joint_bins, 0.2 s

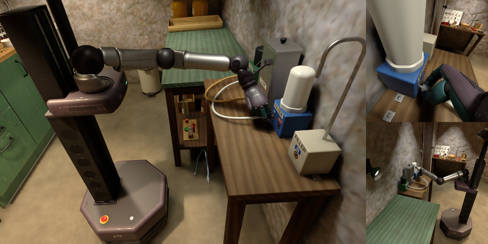R joints -34 105 -101 66 -96 -55 -103, 754 -96 854, 47 0 -88, -1 -100 0, 14, tips 11 31 124, 16 60 125, 0 61 124, -10 43 56, -22 42 51. Torso joints 680. Base. Camera 434 -797 1402, -3 78 -62, 100 -2 -7

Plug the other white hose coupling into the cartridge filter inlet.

130 128 127 125 127 127 131 0 128 128 128 128 125 126 128 128 128 128 128 128 128 128 128 128 128 128 128
